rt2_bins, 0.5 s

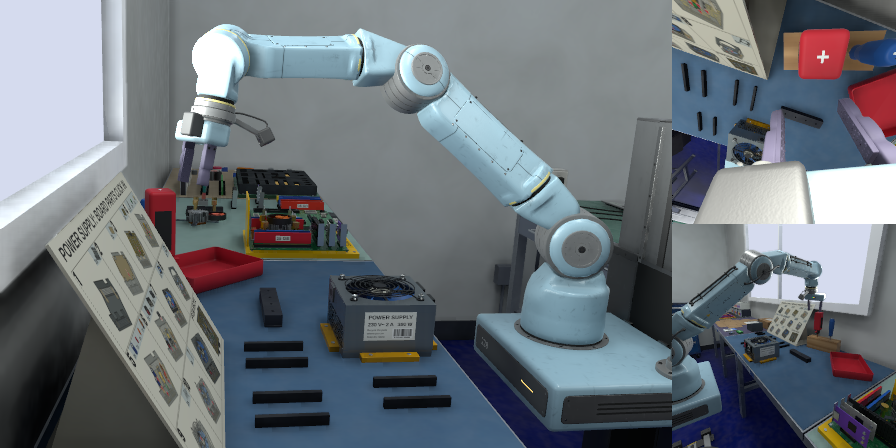R 715 18 250, 16 16 -97, 50 -87 -6, 54. Base. Camera 693 1067 411, -18 -96 -21, -98 17 6

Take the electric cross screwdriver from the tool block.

0 152 129 129 121 121 89 64 128 128 128
